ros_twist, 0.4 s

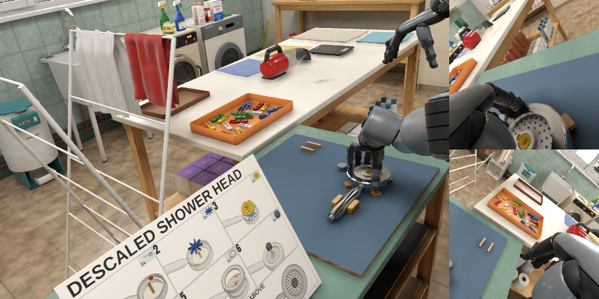R 505 11 314, 0 0 -100, 100 0 0, 96, tips 17 -13 122, 29 106 123, 6 107 125, -18 107 121. L 511 175 51, 4 0 -100, -73 68 -3, 96, tips 17 14 121, 29 -109 122, 6 -108 124, -18 -102 121. Base. Camera 40 1001 633, 71 -54 -46, -65 -75 -13

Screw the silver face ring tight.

right_twist: {linear: {x: 0.000, y: 0.000, z: 0.000}, angular: {x: 0.00, y: 0.00, z: 0.00}}
right_gripper: {position: 0.096}
right_thumb: {thumb_x: 0.000, thumb_y: 0.000, thumb_z: 0.000}
right_index: {index_x: 0.000, index_y: 0.000, index_z: 0.000}
right_middle: {middle_x: 0.000, middle_y: 0.000, middle_z: 0.000}
right_ring: {ring_x: 0.000, ring_y: 0.000, ring_z: 0.000}
left_twist: {linear: {x: 0.003, y: 0.003, z: -0.001}, angular: {x: 0.02, y: -0.01, z: -1.00}}
left_gripper: {position: 0.091}
left_thumb: {thumb_x: 0.000, thumb_y: 0.000, thumb_z: 0.000}
left_index: {index_x: 0.000, index_y: 0.000, index_z: 0.000}
left_middle: {middle_x: 0.000, middle_y: 0.000, middle_z: 0.000}
left_ring: {ring_x: 0.000, ring_y: 0.000, ring_z: 0.000}
cmd_vel: {linear: {x: 0.000, y: 0.000}, angular: {z: 0.000}}
